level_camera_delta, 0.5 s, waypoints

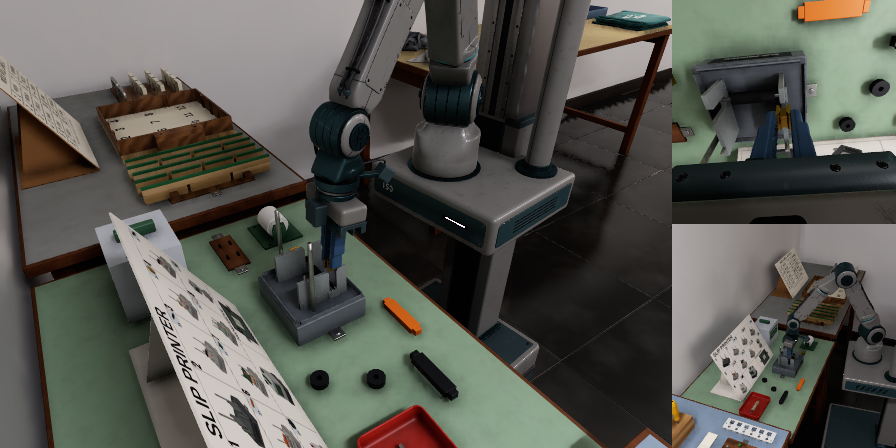R -19 480 625, -8 100 -5, 53 0 -85, 14. Base. Camera 610, -1 55 83, 100 2 0

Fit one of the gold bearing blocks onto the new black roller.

R499538500500500500486 B500500500
